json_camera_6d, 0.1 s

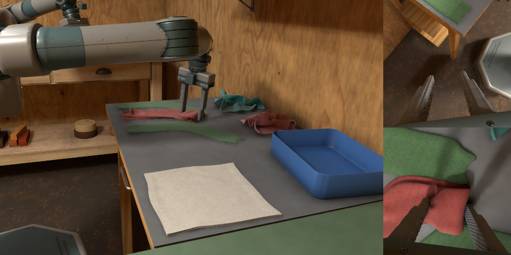R 0 -51 1221, -12 91 40, 82 32 -47, 68. L -455 -305 1426, 28 94 20, -42 31 -86, 48. Base. Camera 1203, 3 -94 -35
{"right": {"position": [0.000, -0.051, 1.221], "rotation": [0.554, -0.274, 0.786, 0.823, 0.320, -0.469], "gripper": 0.068}, "left": {"position": [-0.455, -0.305, 1.426], "rotation": [0.864, -0.160, -0.478, -0.417, 0.305, -0.856], "gripper": 0.048}, "base": [0.000, 0.000, 0.000]}

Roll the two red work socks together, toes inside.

{"right": {"position": [0.002, -0.051, 1.219], "rotation": [0.554, -0.278, 0.785, 0.820, 0.342, -0.458], "gripper": 0.064}, "left": {"position": [-0.455, -0.305, 1.426], "rotation": [0.864, -0.159, -0.478, -0.417, 0.305, -0.856], "gripper": 0.048}, "base": [0.000, 0.000, 0.000]}
